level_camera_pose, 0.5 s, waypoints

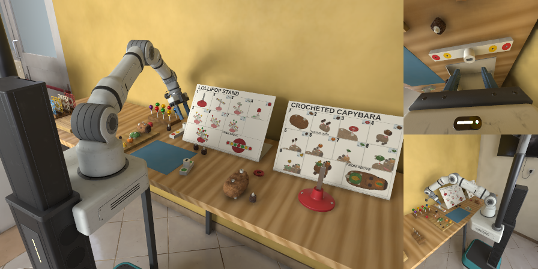R -93 542 1393, 37 87 -31, 64 0 77, 50. Base. Camera 631, 0 43 91, 100 1 0
R477636598537587469564500577050 B500500500

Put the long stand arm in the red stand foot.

R476649599537587468564500577050
